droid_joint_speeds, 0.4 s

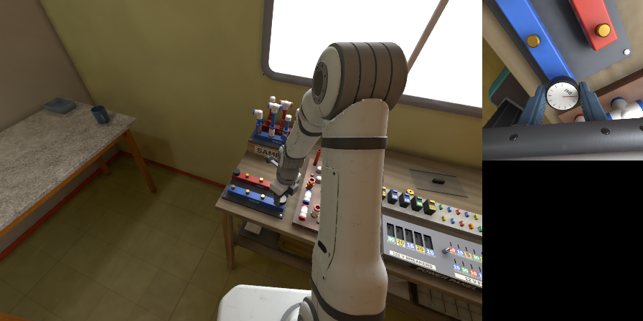R joints -6 32 125 1 24 -42, 484 44 53, 0 0 -100, 73 -68 0, 41. Torso joints 574. Base. Camera 4 156 743, 69 5 -72, 8 -100 0

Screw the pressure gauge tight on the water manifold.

[-0.01, 0.00, 0.00, -0.02, 0.00, 1.99, 0.72, 0.000, 0.000, 0.000, 0.000]
